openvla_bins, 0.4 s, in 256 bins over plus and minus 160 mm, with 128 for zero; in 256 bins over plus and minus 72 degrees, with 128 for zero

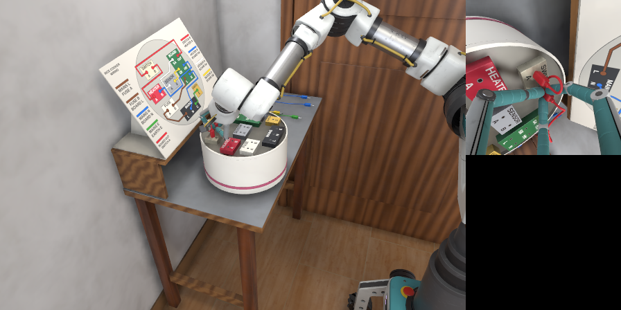R -49 -86 1134, -16 23 96, -31 -93 17, 5, tips 0 -5 197, 9 5 198, -10 5 198. Base. Camera 1553, -7 -79 -61

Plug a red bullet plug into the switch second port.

127 128 128 128 128 128 11 128 126 128 147 132 136 108 133 135 128 128 128
